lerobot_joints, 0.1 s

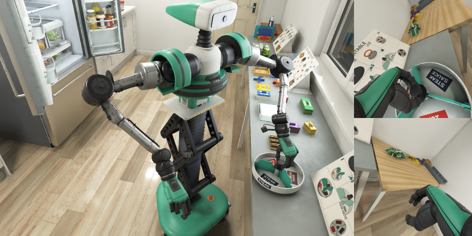R joints 38 99 -85 125 -8 -34 105, 349 -404 136, 18 -3 -98, 97 -17 18, 29, tips 15 25 124, 23 69 125, 7 69 126, -10 40 66, -22 39 60. L joints 62 58 -96 110 29 -42 59, 441 165 98, 0 1 -100, -94 34 0, 26, tips 15 -24 124, 23 -67 125, 6 -63 125, -9 -41 62, -21 -39 56. Torso joints 398. Base. Camera 739 -776 943, -62 53 -58, 64 77 2
{"right_j1.pos": 37.9, "right_j2.pos": 98.9, "right_j3.pos": -85.0, "right_j4.pos": 125.1, "right_j5.pos": -8.0, "right_j6.pos": -33.8, "right_j7.pos": 105.0, "right_grip.pos": 31, "right_thumb_x.pos": 15.1, "right_thumb_y.pos": 24.7, "right_thumb_z.pos": 124.2, "right_index_x.pos": 23.3, "right_index_y.pos": 68.9, "right_index_z.pos": 125.5, "right_middle_x.pos": 6.5, "right_middle_y.pos": 69.3, "right_middle_z.pos": 125.5, "right_ring_x.pos": -9.7, "right_ring_y.pos": 40.0, "right_ring_z.pos": 65.7, "right_little_x.pos": -21.7, "right_little_y.pos": 39.0, "right_little_z.pos": 59.6, "left_j1.pos": 61.8, "left_j2.pos": 57.8, "left_j3.pos": -96.5, "left_j4.pos": 109.8, "left_j5.pos": 29.5, "left_j6.pos": -42.3, "left_j7.pos": 58.9, "left_grip.pos": 27, "left_thumb_x.pos": 15.4, "left_thumb_y.pos": -24.1, "left_thumb_z.pos": 123.9, "left_index_x.pos": 23.4, "left_index_y.pos": -67.0, "left_index_z.pos": 125.1, "left_middle_x.pos": 6.3, "left_middle_y.pos": -63.4, "left_middle_z.pos": 124.7, "left_ring_x.pos": -9.5, "left_ring_y.pos": -40.5, "left_ring_z.pos": 61.5, "left_little_x.pos": -20.5, "left_little_y.pos": -39.4, "left_little_z.pos": 56.0, "t1.pos": 398.4, "forward.pos": 0.0, "left.pos": 0.0, "turn_left.pos": 0.0}

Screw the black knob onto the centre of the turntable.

{"right_j1.pos": 38.0, "right_j2.pos": 99.1, "right_j3.pos": -85.0, "right_j4.pos": 125.2, "right_j5.pos": -8.1, "right_j6.pos": -33.7, "right_j7.pos": 105.1, "right_grip.pos": 31, "right_thumb_x.pos": 15.1, "right_thumb_y.pos": 24.7, "right_thumb_z.pos": 124.2, "right_index_x.pos": 23.3, "right_index_y.pos": 68.9, "right_index_z.pos": 125.5, "right_middle_x.pos": 6.5, "right_middle_y.pos": 69.3, "right_middle_z.pos": 125.5, "right_ring_x.pos": -9.7, "right_ring_y.pos": 40.0, "right_ring_z.pos": 65.7, "right_little_x.pos": -21.7, "right_little_y.pos": 39.0, "right_little_z.pos": 59.6, "left_j1.pos": 68.9, "left_j2.pos": 58.8, "left_j3.pos": -103.4, "left_j4.pos": 106.5, "left_j5.pos": 45.7, "left_j6.pos": -29.2, "left_j7.pos": 34.9, "left_grip.pos": 12, "left_thumb_x.pos": 15.5, "left_thumb_y.pos": -36.7, "left_thumb_z.pos": 120.9, "left_index_x.pos": 22.5, "left_index_y.pos": -59.9, "left_index_z.pos": 123.0, "left_middle_x.pos": 6.3, "left_middle_y.pos": -56.4, "left_middle_z.pos": 121.7, "left_ring_x.pos": -10.5, "left_ring_y.pos": -40.5, "left_ring_z.pos": 58.5, "left_little_x.pos": -20.6, "left_little_y.pos": -39.3, "left_little_z.pos": 54.6, "t1.pos": 397.8, "forward.pos": -0.2, "left.pos": 0.2, "turn_left.pos": 0.0}
